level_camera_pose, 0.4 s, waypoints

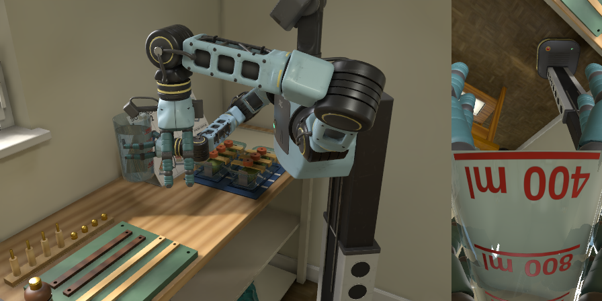R -312 574 1347, -97 0 22, -22 0 -97, 112, tips 19 -63 131, 19 65 130, -19 66 130, -19 -65 130. L -94 359 744, 0 100 0, -8 0 100, 112, tips 19 66 131, 19 -66 131, -19 -66 131, -19 66 131. Base. Camera 824, -1 41 91, 100 2 0
R422644587403500522478500403112t500500500i500500500m500500500r500500500 L477590436500600500492500600112t500500500i500500500m500500500r500500500 B500500500

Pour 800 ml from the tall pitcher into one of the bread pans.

R422643587403500522478500403097t499534504i500451503m500451503r500547503 B480463430
